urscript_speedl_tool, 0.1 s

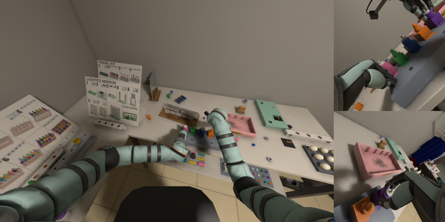R 327 583 366, 0 100 0, 97 0 23, 29, tips 12 18 105, 20 60 106, 5 60 105. L 100 619 353, 9 92 37, -23 38 -90, 0, tips 13 -42 103, 20 -41 105, 6 -43 105. Base. Head 0 45. Camera 673, 0 73 68, 100 0 0

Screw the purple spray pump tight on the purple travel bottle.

speedl(in_tool([0.000, 0.000, 0.000, 0.00, 0.00, 0.00]), a=5) # right
rq_move(159) # right
set_thumb([0.000, 0.000, 0.000]) # right
set_index([0.006, -0.019, -0.004]) # right
set_middle([0.000, 0.000, 0.000]) # right
speedl(in_tool([0.000, 0.000, 0.000, 0.00, 0.00, 0.00]), a=5) # left
rq_move(255) # left
set_thumb([0.010, 0.001, 0.000]) # left
set_index([0.000, 0.000, 0.000]) # left
set_middle([0.000, 0.000, 0.000]) # left
set_base([0.000, 0.000, 0.00])
set_head([0.00, 0.00])
